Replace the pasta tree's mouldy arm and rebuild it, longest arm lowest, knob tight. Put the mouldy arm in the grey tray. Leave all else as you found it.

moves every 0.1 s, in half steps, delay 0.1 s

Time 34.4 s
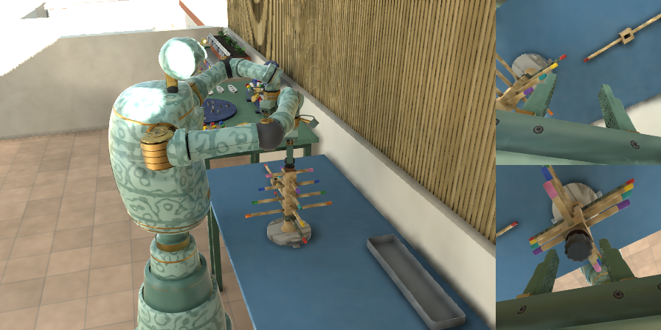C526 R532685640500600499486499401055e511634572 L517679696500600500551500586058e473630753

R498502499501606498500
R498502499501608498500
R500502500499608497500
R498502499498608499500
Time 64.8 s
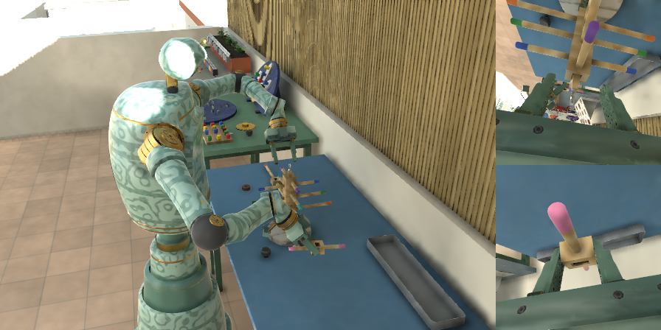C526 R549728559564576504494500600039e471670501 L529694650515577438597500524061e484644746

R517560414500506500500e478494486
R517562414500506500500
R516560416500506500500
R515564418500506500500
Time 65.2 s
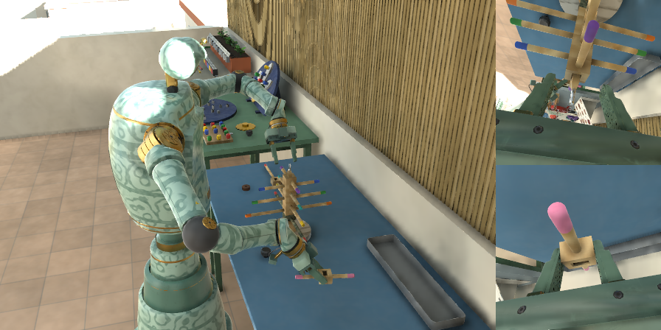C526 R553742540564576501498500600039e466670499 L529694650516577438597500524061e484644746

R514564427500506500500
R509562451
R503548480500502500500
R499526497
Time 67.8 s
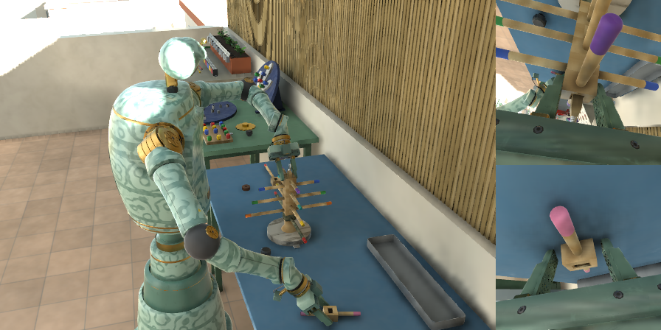C526 R556763526565576499501500600060e466679503 L531706639516577438597500524039e493650738

R483480501
R463454503e473468467
R452438517e467460461
R452434536500498500500 L499494502
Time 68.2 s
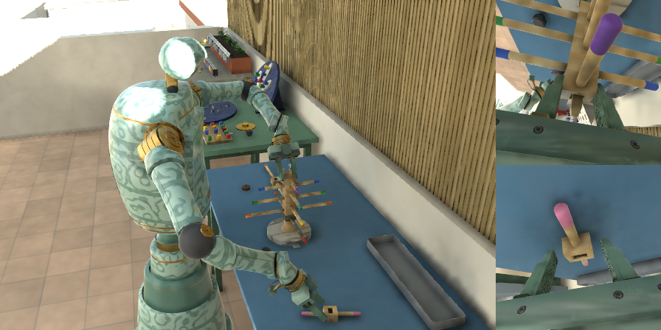C526 R550757527564576499501500600060e463676500 L531706639516577438597500524039e493650738

R462440566500494500500 L499470502
R473446589500494500500 L500442500
R477450599500494500500 L500416500
R479450600500492500500 L500404500
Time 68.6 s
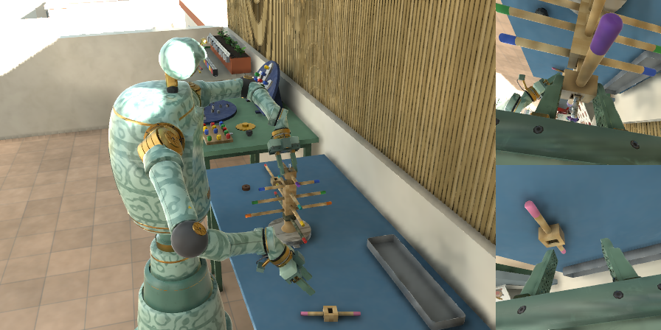C526 R543744543564576501498500600060e459672496 L531698639516577438597500524039e493647738

R479452600500492500500e530514521 L496416502
R479452602500492500500e537518527 L489440507
R479454600500492500500e538522533 L472474527498504499500
R480452598500494500500 L452504548498506499500
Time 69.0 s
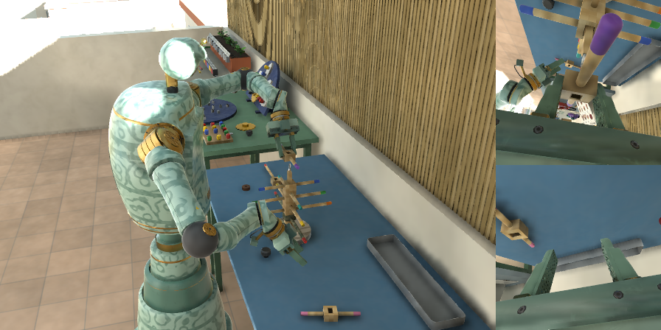C526 R538734564564577505492500600060e465675501 L529682640516577438597500524039e492639740

R479452600500494500500 L443534559499506502500
R479450600500492500500 L440558559502508501500
R480452598500492500500 L442574556502510501500
R480454598500492500500e553524575 L447578552500508500500
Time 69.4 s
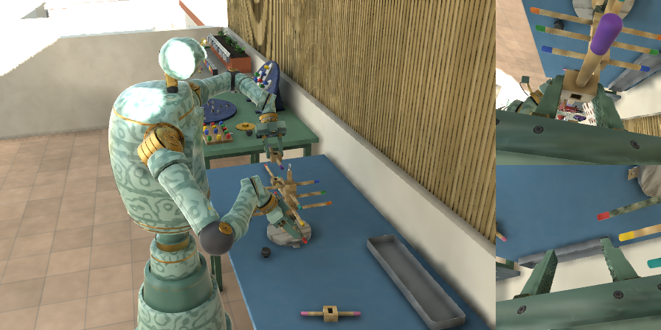C526 R534723586564577508487500599060e475681511 L517691653512577437598499519039e478643750

R479454600498492499500e553520582 L449578553500508500500
R480454601499494497500e549520591 L447578552502508501500
R480456601501494498500e544520597 L447580552502508501500
R479456600500492500500e539514601 L447580552500508500500
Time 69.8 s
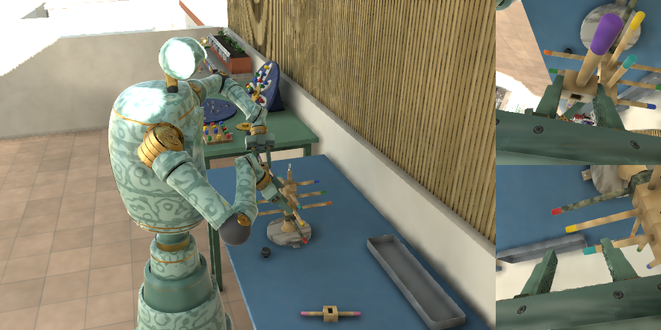C526 R529714608564576511483500598060e486687529 L506709664508576436599500513039e464647757

R479458600500492500500e532508604 L447578552500508500500
R479462600501494498500e524504606 L447578552502508501500
R485470589501494498500e518498593 L447578552502508501500
R494484574500494500500e512494573 L447578552500508500500
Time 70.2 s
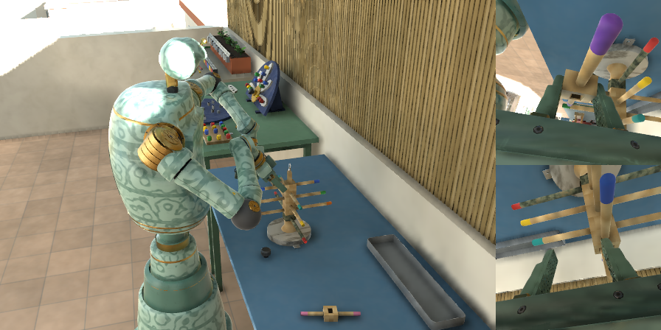C526 R525705630563576515478500597060e493689551 L495726675504576436600500507039e454648760

R513512548e507494537 L448576550500508500500
R526534526e505494510 L448578550502510501500
R533540511 L452580548503508499500
R530536504 L455580543501508498500
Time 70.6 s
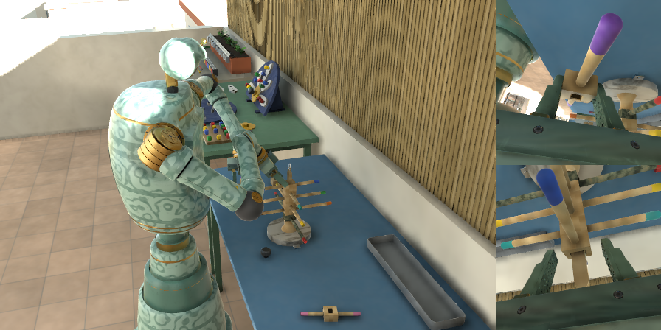C526 R528709639562577515476500597060e495688562 L484743686500576436600500501039e450650760

R516522501 L471568529
R504508500 L487552513
L495526504
hold
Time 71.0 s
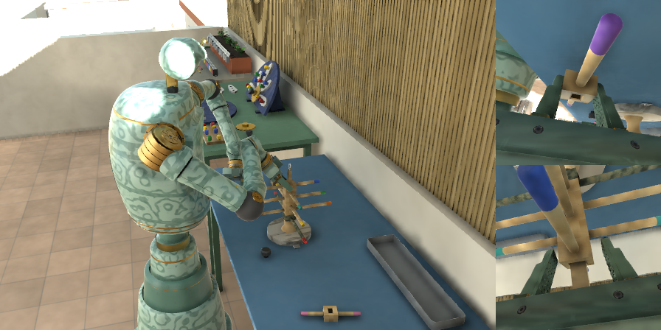C526 R532713640563576516476500597060e496687561 L479757691499577436600500499039e452655759

L500500500
R498500499500500500460
R499500497500500500460
R501500498500500500460
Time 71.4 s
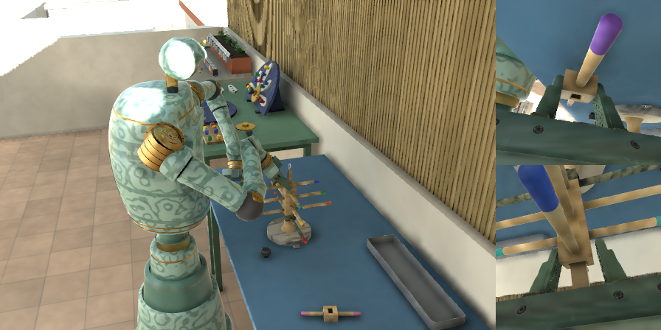C526 R532713640563576516476500597039e495687561 L479757691499577436600500499039e453656759

R499500502500500500490
R498498503500500500490
R498498503500500500490
hold
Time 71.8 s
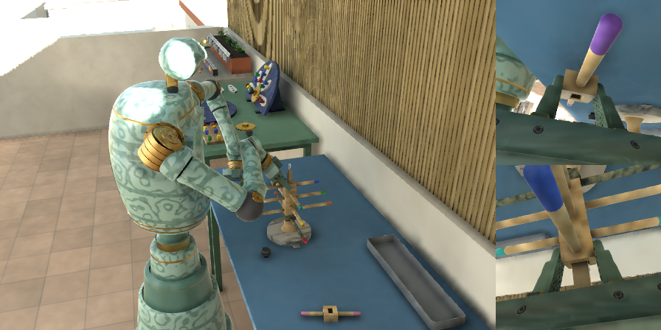C526 R532713640563576516476500597039e495687561 L479757691499577436600500499039e453656759

hold
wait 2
R498468503 L500510500
R498434503e513480513 L498522499
R498408503e521468520 L498526499
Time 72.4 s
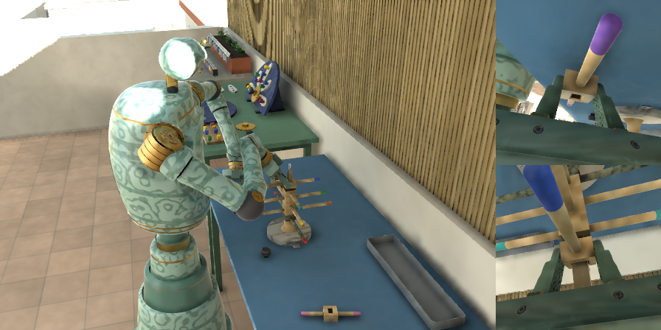C526 R532708640563577515476500597039e496687561 L479759691499577436600500499039e453656759

R500394504e525462525 L498524499500500500521
R501394503e525458527 L498514499
R502406497e534440509
R506442471e531442472 L500500500
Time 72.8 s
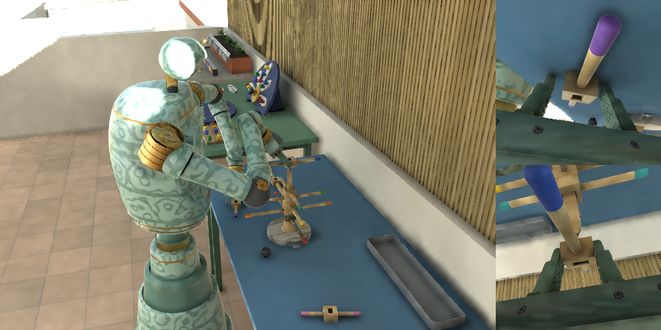C526 R531687640562577516476500597039e501679566 L479763691499577436600500499060e455660757

R510478442
R514510417
R516532404 L499494502
R516552404 L499474521
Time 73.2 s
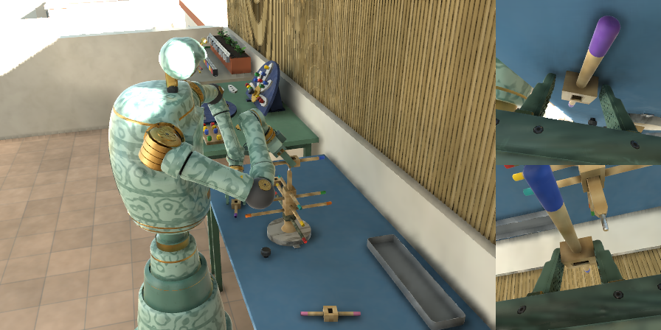C526 R534684626562576516475500597039e503673555 L479763691499577436600500499060e455660757

R513566410e442554408 L501452536
R513572414500500500500e430554415 L508438533
R512574416e430538415 L517430515500498500500
R513574414499500502500e431520413 L532428478500494500500
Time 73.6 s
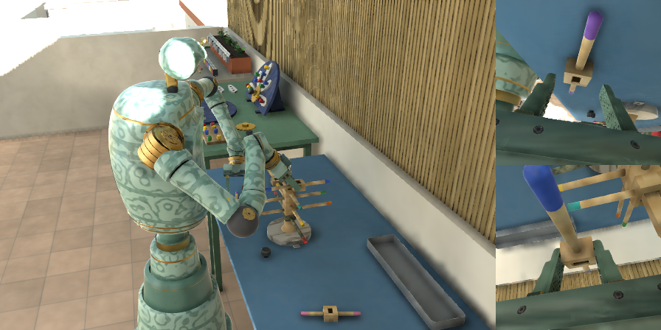C526 R537699607563576516475500597039e491684535 L481752697500577436600500499060e450652760

R513572414e434506420 L546432444500492500500
R515574415502502501500e435498422 L553432429500490500500
R515576415 L553430425500490500500
R511572417 L553430425497490501500
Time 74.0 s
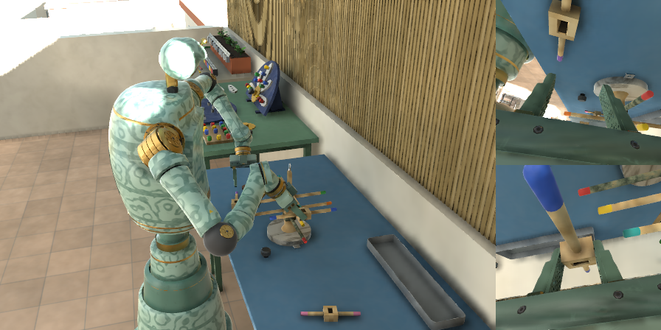C526 R541715588562577516476500597039e476686517 L490737686504577436600499505060e449648761

R511572417 L552430426497488501500
R514574417 L552430424500488500500
R515574415 L554428423500490500500e562504484
R513572414 L559434426499490502500e573502477
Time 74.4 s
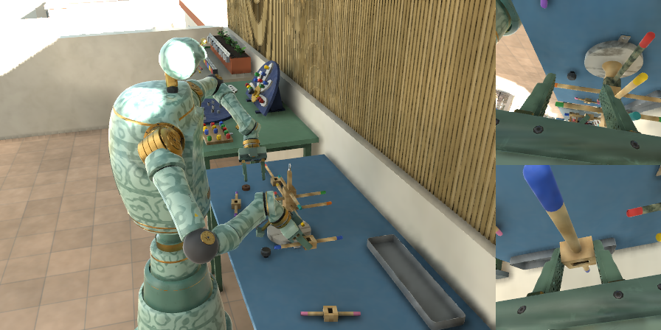C526 R544731570563576516476500597039e465684506 L501722669508577437599499512060e456650759

R512574416 L567440429497488501500e578506468
R513574421502500501500 L576456434498488499500e582506461
R512576427 L584468436500490500500
R509566451 L583484445500490500500
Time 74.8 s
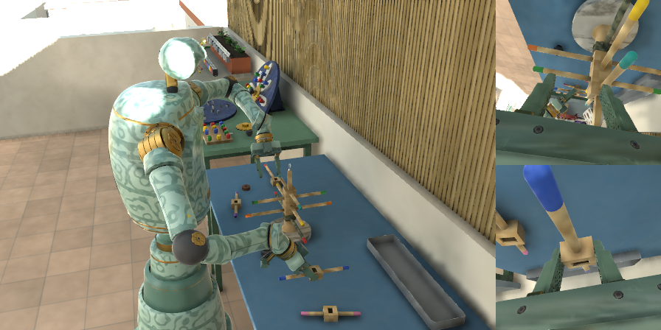C526 R547748551562576516475500597039e458681501 L517711654513577437598500520060e473651752

R502552478 L572502455498492499500
R498530496 L546524460
R497508501 L523542463
L509544466
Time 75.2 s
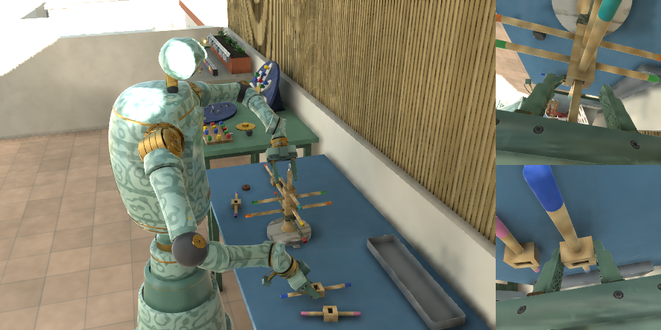C526 R548757547562576516475500597039e458684503 L530713644515577438597500524060e488654742

L503538472
L502522485
L500510496
hold
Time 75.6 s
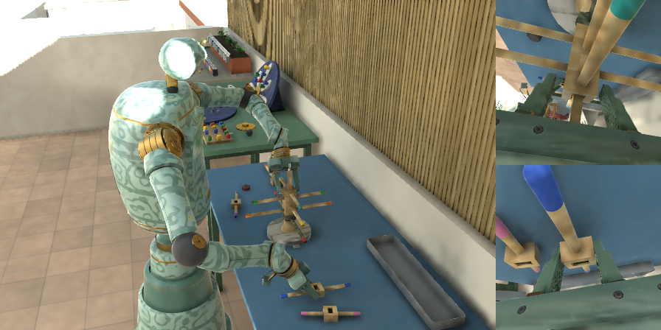C526 R547757546562576516475500597039e458684503 L531719639515577437597500524060e492659736

hold
L499498502500498500460
L499498502500498500460
L500500500500500500460
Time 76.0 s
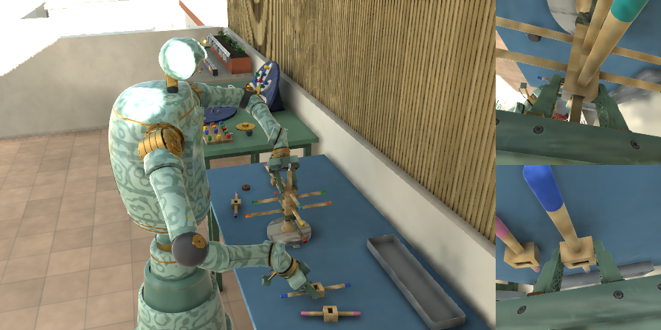C526 R547757547562576516475500597039e458684503 L531719639516576438597500525040e492659736

L498500499500502500490
R500500500 L498500499500500500490
L498500499500500500490
hold
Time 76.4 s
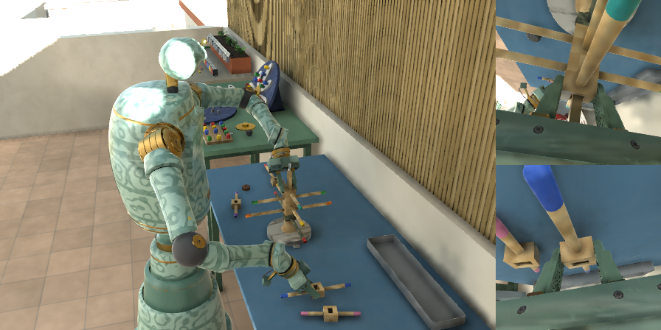C526 R548757547562576516475500597039e458684503 L531719639516577438597500524039e492659736

hold
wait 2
R498510499 L497472501
R497522501 L498440499
R496526500 L498414499
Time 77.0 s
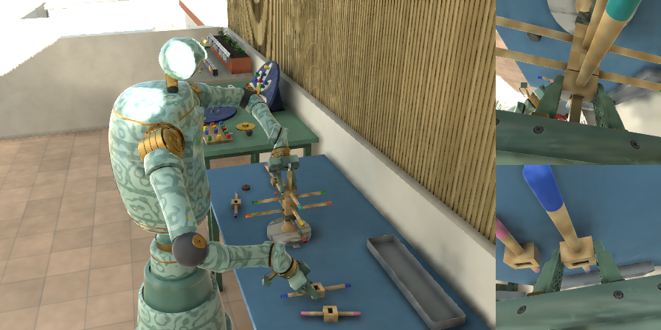C526 R548758546562577516475500597039e458684503 L531717639516576437597500524039e492658737

R496524500500500500521 L498400499
R497514501 L500394500
L500396500
L501416506e499452506
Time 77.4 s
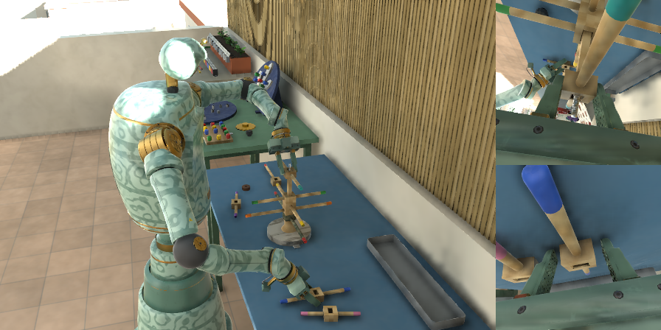C526 R547763547562576516475499597060e458687505 L531697639516577438597500524039e492648739

L503438514
L508482533
R497498498 L512520552
R483480494 L513550567
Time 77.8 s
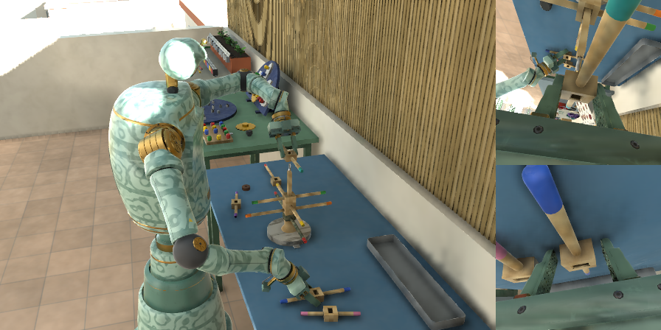C526 R547763547562576516475499597060e458687505 L532685643516577438597500524039e490641741

R466458493 L513566574
R457442502 L513572578
R456438518 L516572578
R465444549 L515572575
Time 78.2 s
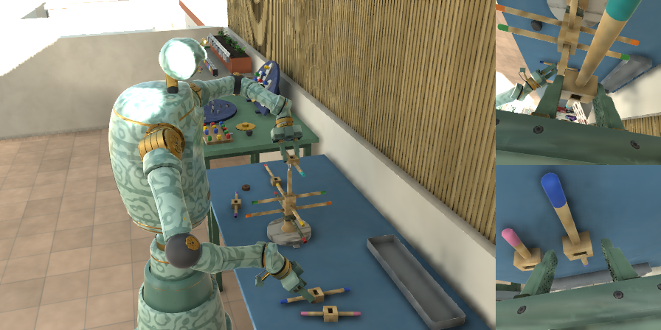C526 R541755546562576516475500597060e453682500 L535697658516576437597500524039e481647748

R478454578e507512511 L515574575
R485458594e521528527 L518578570
R485458597498500499500e525536536 L520582564
R485458597 L521586553
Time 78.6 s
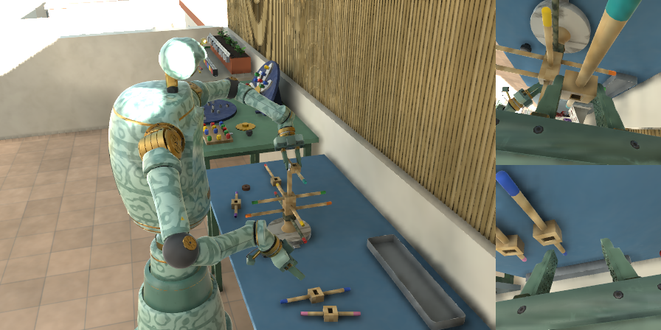C526 R535745561562577516475499597060e453684501 L539714674516576437597500524039e475653751

R485458597 L524590545
R485458597 L526594535
R485458597 L526596526
R485458597 L526598518e529552461
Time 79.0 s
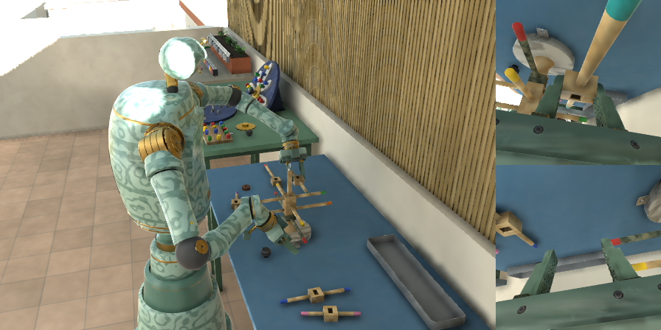C526 R532736582562577516476500597060e459693512 L545734683516576437597500524039e477661747

R485460597e537540581 L523596509e530552455
R485460597e535536588 L514576504
R485460597 L504554500
R483460597499498497500 L501528498
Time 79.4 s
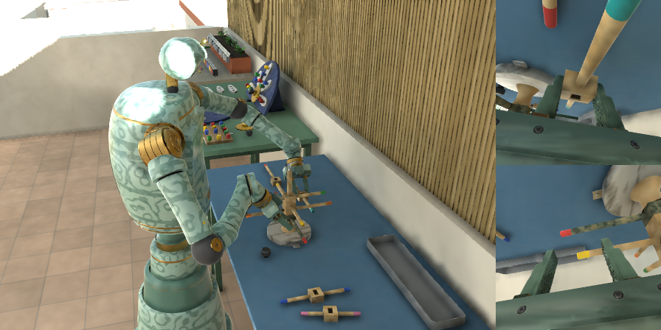C526 R529727603562577516476499597060e467702530 L550754686516576437597500524039e482673739

R484462596
R484464598e515514610
R486468595e513506604
R493480580e511500585
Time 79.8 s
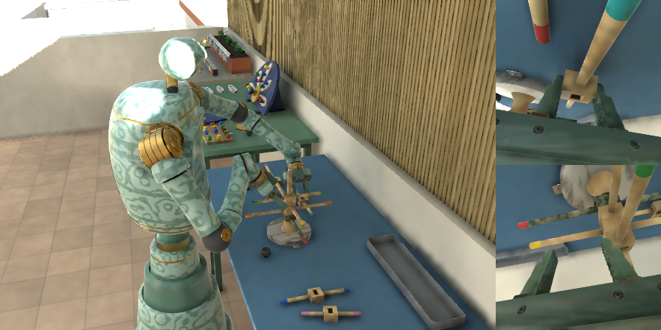C526 R526719624562577516475500597060e471708553 L550757686516577438597499525039e483675737

R501496559e511494554
R517518537e518488520
R529536518e523486497
R532540508e521488489
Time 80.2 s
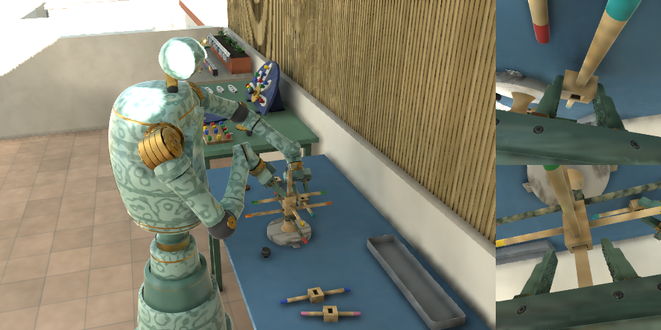C526 R526719638562577516476500597060e474706566 L550757686516577438597499524039e483675737

R527534505e515490491
R515520502e509494494
Re503498495
hold
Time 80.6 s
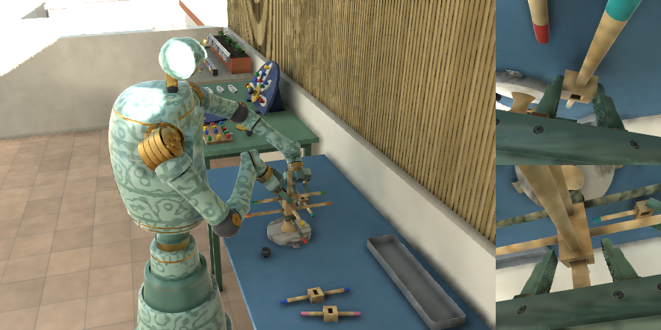C526 R532726640562577516475500597060e477704565 L550757686516577438597499524039e483675737

hold
R498500499500500500460
R498500499500500500460
R500498500500500500460
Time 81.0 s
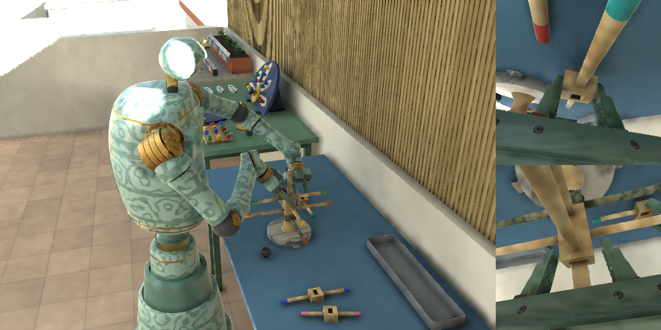C526 R532726639562576516475500597046e477704564 L550757686516577438597499524039e483675737

R500498500500500500490
R500498500500500500490
R498500499500500500490
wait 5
R500468500 L500510500
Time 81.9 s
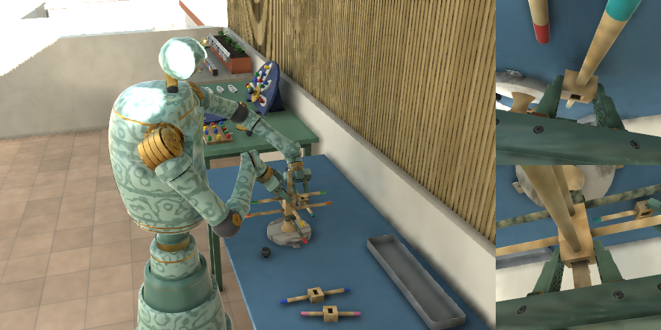C526 R532726639562576516475500597039e477704564 L550757686516577438597499524039e483675737

R500434500 L500524500
R499408502e507492537 L499528497
R499402502e512488542 L499522497500500500500
R502432501e526478518 L498514499
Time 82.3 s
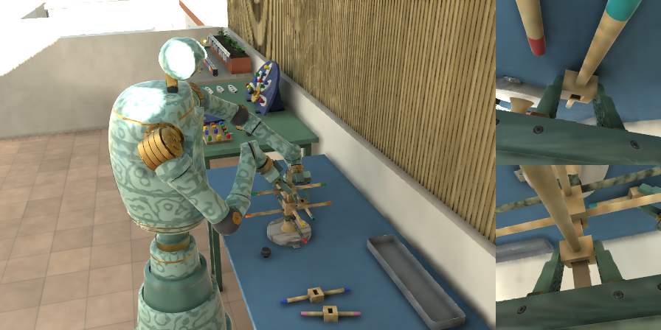C526 R532714639562577516475500597039e478704569 L550761686516577438597500524039e483678734

Re545466483
Re555456464
Re557450465
R500500500500500500500e555444468
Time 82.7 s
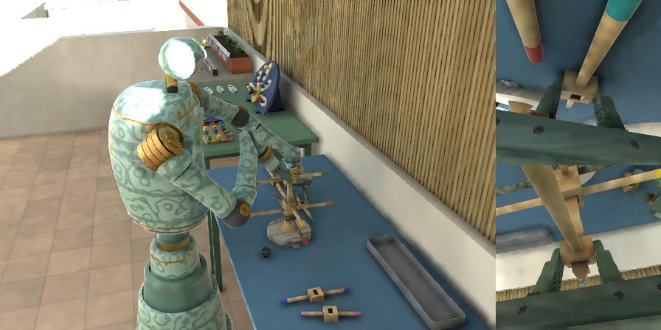C526 R532705639562577516475500597039e486697568 L550763686516576438597500524039e483679733

Re554438470
R501478498e549436481 L498502499500500500521
R501434498e545436499
R501404498e537440516
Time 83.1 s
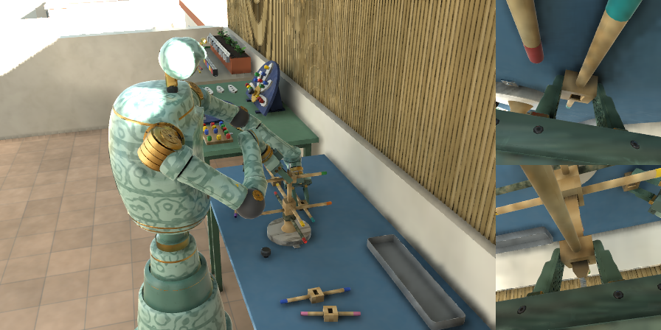C526 R532704639562576516475500597039e498684562 L550763686516576438597500524044e483679733

R502396501
R505418491
R512454470
R519490446 L499488509
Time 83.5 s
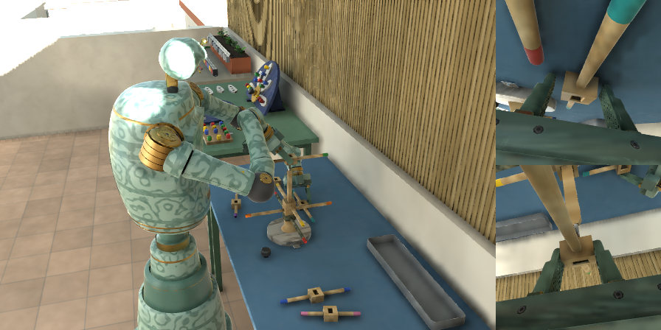C526 R532684639562577516475499597039e504672564 L550763686516576438597500524060e483679733

R526524424e476542431 L493466526
R529550415e458562423 L488446535
R527570418e450556417 L482432529
R526580424 L480426502
